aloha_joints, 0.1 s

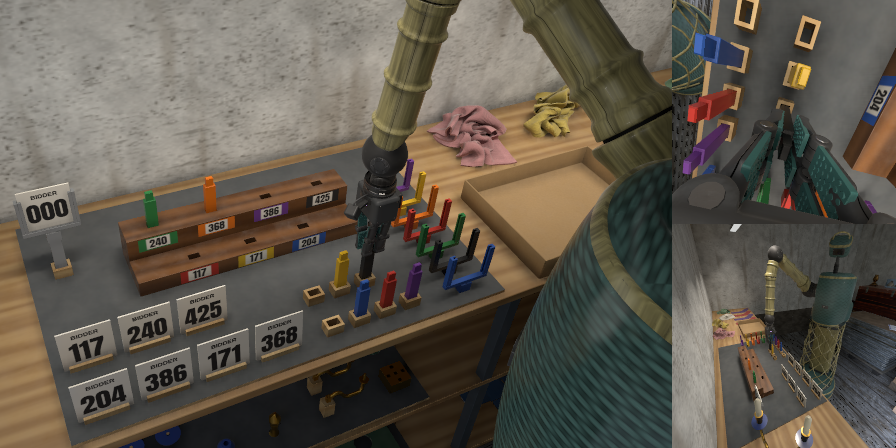R joints 128 15 -8 121 -31 -6 136, 581 -364 132, 1 -1 -100, 85 -53 1, 13. Torso joints 828. Base. Camera 152 632 1121, 35 -67 -66, -85 -52 8
[2.235, 0.263, -0.133, 2.103, -0.544, -0.110, 2.376, 0.12, 0.828, 0.000, 0.000, 0.000]

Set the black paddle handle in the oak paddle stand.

[2.323, 0.297, -0.128, 2.107, -0.564, -0.202, 2.374, 0.00, 0.829, 0.000, 0.000, 0.000]
